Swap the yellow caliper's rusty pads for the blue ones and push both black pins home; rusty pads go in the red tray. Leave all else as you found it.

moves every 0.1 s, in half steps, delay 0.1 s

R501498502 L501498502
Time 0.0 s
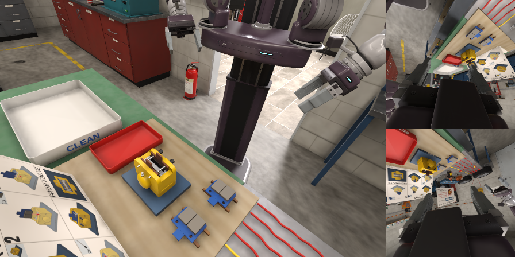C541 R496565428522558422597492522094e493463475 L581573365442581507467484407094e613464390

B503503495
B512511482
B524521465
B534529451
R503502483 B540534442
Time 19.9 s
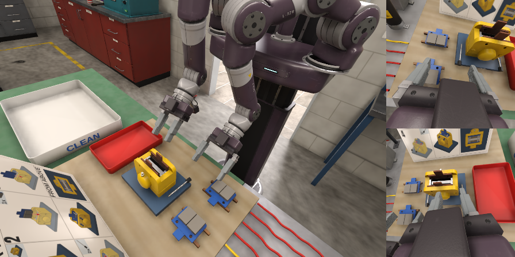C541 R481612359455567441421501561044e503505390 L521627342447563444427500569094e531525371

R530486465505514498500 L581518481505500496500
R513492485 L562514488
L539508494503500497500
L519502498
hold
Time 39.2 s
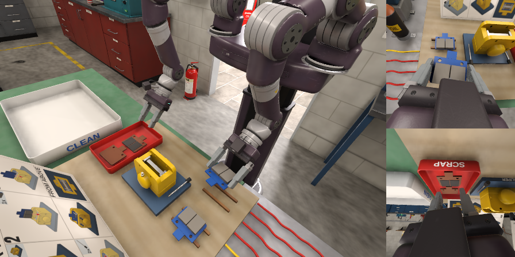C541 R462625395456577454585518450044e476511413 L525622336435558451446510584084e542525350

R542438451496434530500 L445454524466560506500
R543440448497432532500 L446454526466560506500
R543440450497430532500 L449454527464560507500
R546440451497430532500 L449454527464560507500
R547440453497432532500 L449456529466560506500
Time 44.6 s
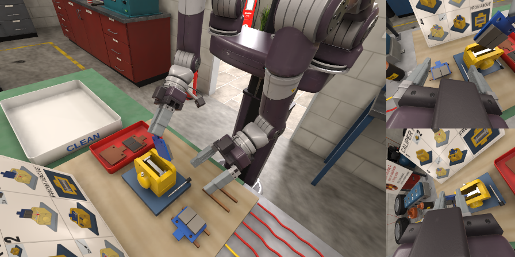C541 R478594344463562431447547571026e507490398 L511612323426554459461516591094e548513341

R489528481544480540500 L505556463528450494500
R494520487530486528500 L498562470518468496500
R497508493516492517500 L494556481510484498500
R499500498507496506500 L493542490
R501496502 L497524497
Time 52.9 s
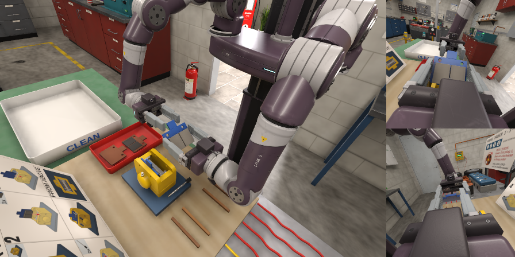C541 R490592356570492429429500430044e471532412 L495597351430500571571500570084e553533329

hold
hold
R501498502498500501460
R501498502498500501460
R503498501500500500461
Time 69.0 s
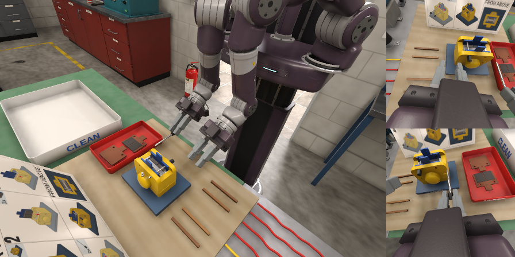C541 R489623379445558440426499567014e515524390 L508617342439559448436501577028e536515370

L514502492500508500500
L526504484502516499500
R506498495500502500500 L542508472502524499500
R515498485 L551508467502530499500
R522498475498502501500 L549508472504528498500
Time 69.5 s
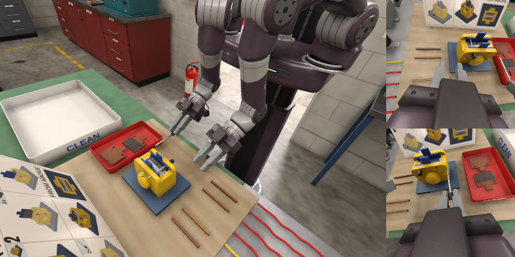C541 R489623378445558440426500568014e516524390 L513618338434560455445501583028e541516358

R525498472 L538504481502520499500
R523498477 L520502491500512500500
R515498485497502499500
R506498493 L499498503
R502498499
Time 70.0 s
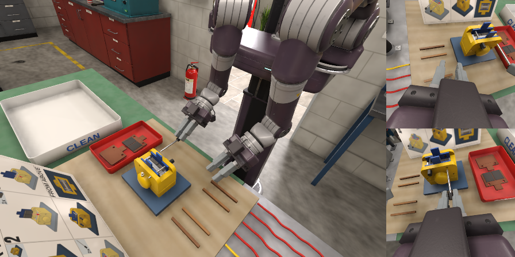C541 R495622371444558441427500569014e526523387 L521620333428561467459500591028e553517342

hold
hold
hold
hold
R497498503 L497498503
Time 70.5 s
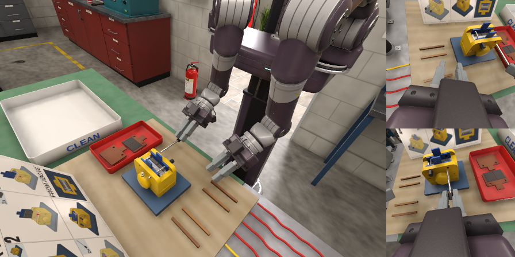C541 R495622371444558440427501569014e526522387 L521620333428561467459500591028e553517342

hold
hold
hold
R500500500
R497500497500498500500
R492500492
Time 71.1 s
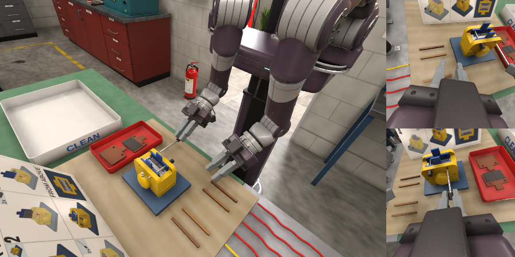C541 R494623371444558440427501569014e525523387 L521620333428561467459500591028e553517343

R491500489
R491500491
R494498492
hold
hold
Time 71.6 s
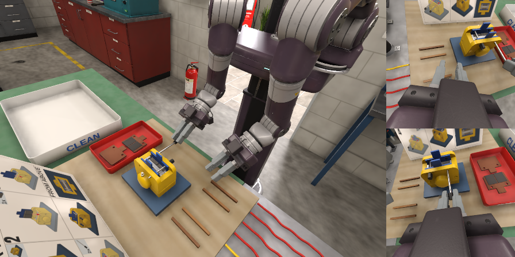C541 R492623368444558440427501568014e523522387 L521620333428561467459500591028e553517343

R501498502
hold
R500498500
R496498495
R491498489
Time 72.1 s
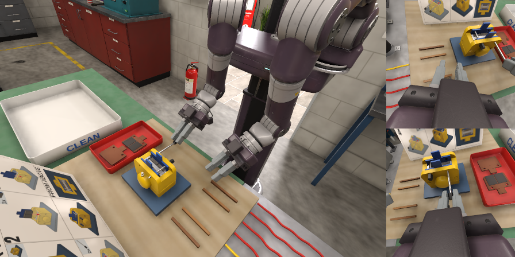C541 R491623368444558440427501568014e522522387 L521620333428561467459500591028e553517343

R481498478
R471498469
R466498463
R465498461
R470498467
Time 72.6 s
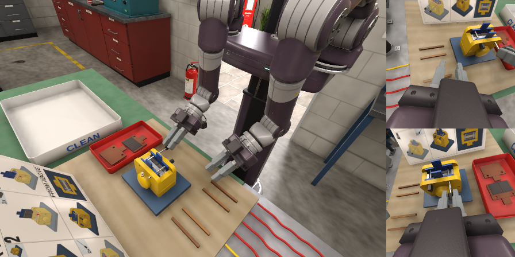C541 R484623360444557440427501568014e516521387 L521620333428561467459500591028e553517343

R478498475
R486498484
R494498492
R498498495
hold
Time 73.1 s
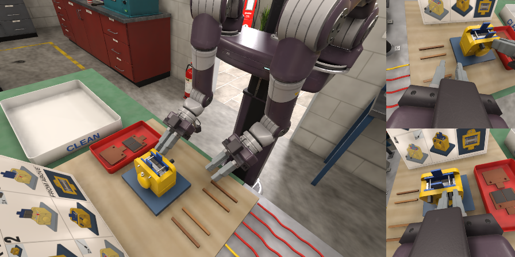C541 R479623355444558440427500568014e512520387 L521620333428561467459500591028e553517343

hold
R499498498
R500498500498500501514
hold
hold
R501498502500500500500
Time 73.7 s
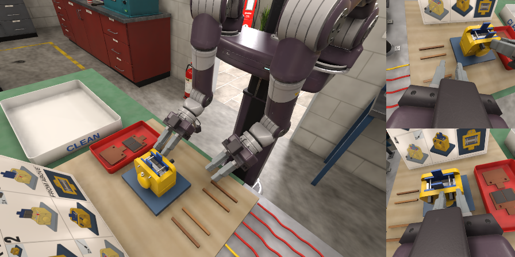C541 R479623355444557440427500568028e512520387 L521620333428561467459500591028e553517343

L501498502500500500540
R508492508 L501498502500500500540
R515484519 L501498502500500500540
R528468538 L501498502500500500528
R540452556500500500540
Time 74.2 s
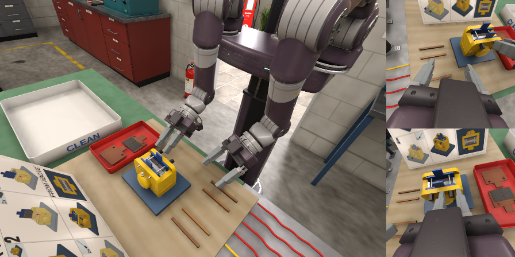C541 R482620357444558440427500568028e513518388 L521620333428561467459500591090e553517343

R542442571500500500540
R539442577500500500540
R526456563498500501534
R514472542
R505486522
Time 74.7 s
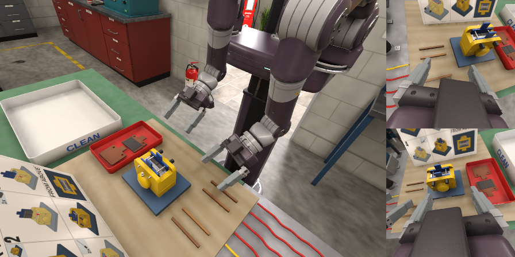C541 R491607374445558440427501568094e521507391 L521620333428561467459500591094e553517343

hold
hold
hold
hold
hold
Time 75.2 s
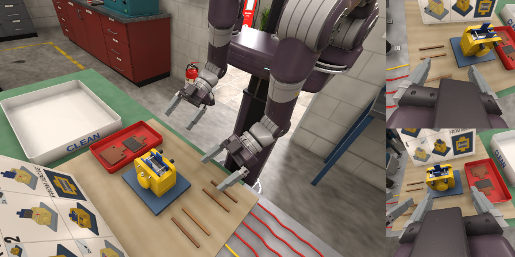C541 R492606375445558440427501568094e521507392 L521620333428561467459500591094e553517343

hold
L501498502
hold
hold
hold
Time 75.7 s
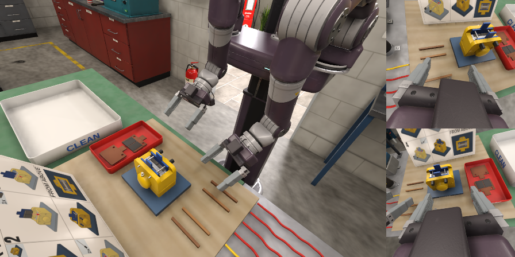C541 R492606375445558440427501568094e521507392 L521620333428561467459500591094e553517343

done
